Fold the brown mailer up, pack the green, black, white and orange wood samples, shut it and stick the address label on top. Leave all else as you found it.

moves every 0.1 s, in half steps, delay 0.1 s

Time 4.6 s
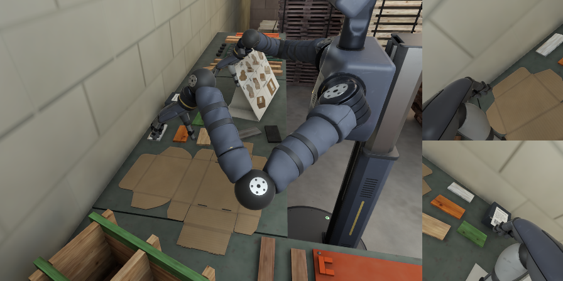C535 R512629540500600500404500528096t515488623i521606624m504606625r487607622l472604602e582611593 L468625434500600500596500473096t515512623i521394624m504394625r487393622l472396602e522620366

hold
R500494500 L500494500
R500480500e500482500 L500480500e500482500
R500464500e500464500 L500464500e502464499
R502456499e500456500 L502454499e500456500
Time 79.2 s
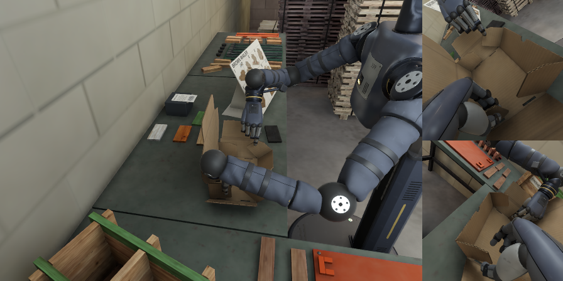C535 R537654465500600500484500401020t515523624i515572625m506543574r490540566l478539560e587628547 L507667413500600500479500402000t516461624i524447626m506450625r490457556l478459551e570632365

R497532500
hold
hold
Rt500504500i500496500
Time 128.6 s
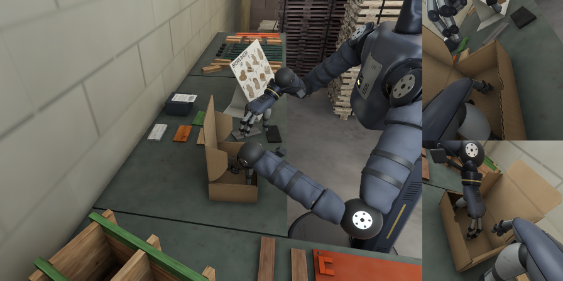C535 R538646468482598487418478447092t515492623i524599625m506599625r490540566l479539560e602642547 L523671433500600501520501402096t518508623i524394624m505391625r490460566l479461559e585640359

R552512561505534488500m500498500 L507390508t498504500m501503500
R551514559505534488500 L520402483500488500500m501503500
R548516559505536488500 L532422454503474500500t498502500e523482456
R548514559504536486500t500500499 L538448428504466502500
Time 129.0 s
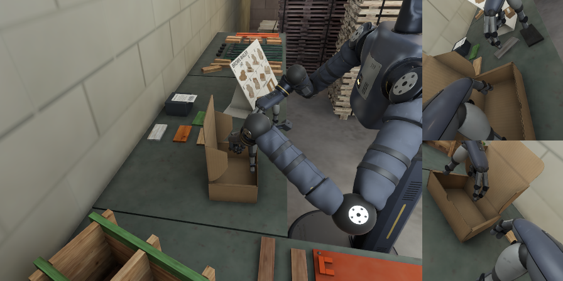C535 R549649482489599494405487470082t515498625i524595625m506595625r490540566l479539560e612645551 L525649431499600500527500404096t516512623i524394624m506393625r490460566l479461559e579634357

R550514558504536486500t500501500i500498500m500498500 L539470411505464503500m501500500
R550514558505534488500t500502500i500500501m500499500 L531486402505464503500
R545514559505534488500i500501500 L517494398504464502500e596470431
R530510540505524490500i500501500 L508500396504464502500e595476447
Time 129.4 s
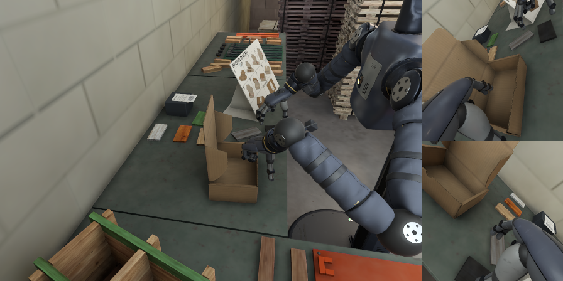C535 R560651495497600498400497496081t515499625i524594626m506594625r490540566l479539560e621646555 L533642411496600504553505415096t515512623i524394624m506394625r490460566l479461559e595628340

R512504516 L505502393504464502500e595488466
L504502394504464502500e588504485
L503502397504464502500
L504502428501476502500
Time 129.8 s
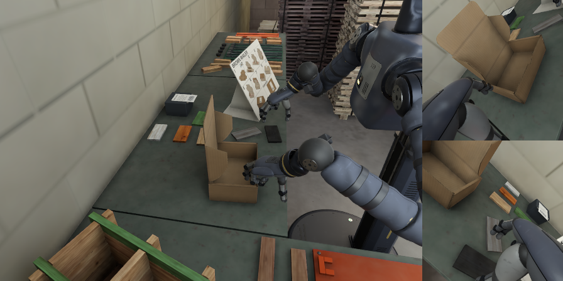C535 R563652499500600500400500504080t515499624i524595625m506594625r490540566l479539560e624646557 L534642391493600506571509431096t515512623i524394624m507394625r490460566l479461559e616626332

L502502472
hold
hold
hold
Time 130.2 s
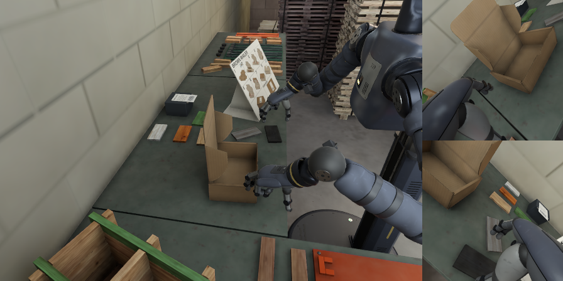C535 R563652499500600500400500504080t515499624i524595625m506594625r490540566l479539560e623646557 L534642381492599506578511439096t515512623i524394624m507394625r490460566l479461559e623627333

hold
hold
R504500499 L504500502
hold
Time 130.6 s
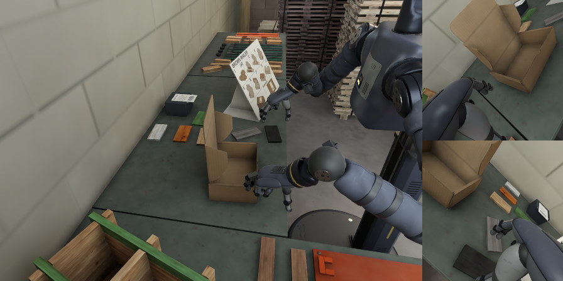C535 R563652499500600500400500504080t515499624i524595625m506594625r490540566l479539560e623646557 L534642381492599506578510439096t515512623i524394624m507394625r490460566l479461559e623627333

R503500500
L501500502
hold
R500502500t500502500i500498500m500497501 L500500500
R500528497t500503500m500498500
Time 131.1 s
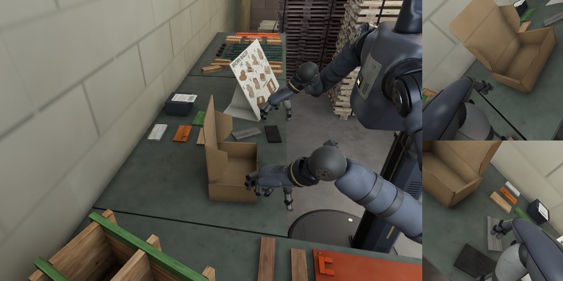C535 R563652499500600500400500504080t515499624i524595625m506594625r490540566l479539560e624646557 L535642382492599506578510439096t515512623i524394624m507394625r490460566l479461559e623628333

R500560494t500501500m500498500
R502576496t500504500i500498500m500498500
R502576499t500510500i500494500m500495500r500500498l500500498e543500510
R502560499t500501500i500499500m500499500r499500500l500499500
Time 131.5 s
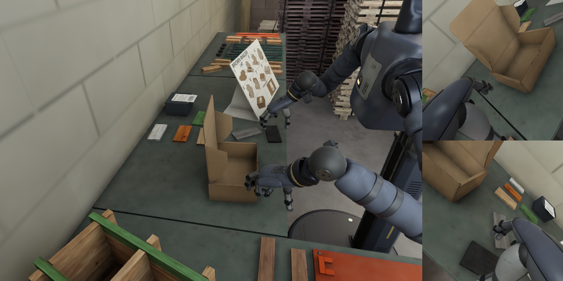C535 R563663498500600500400500504075t515502624i524593625m506592625r490540566l479539560e631647557 L535642381492599506578510439096t515512623i524394624m507394625r490460566l479461559e623628333

R500538500i499500500r500500501l500499500
R500528500i500502500l500500501
R500524500
R500516500
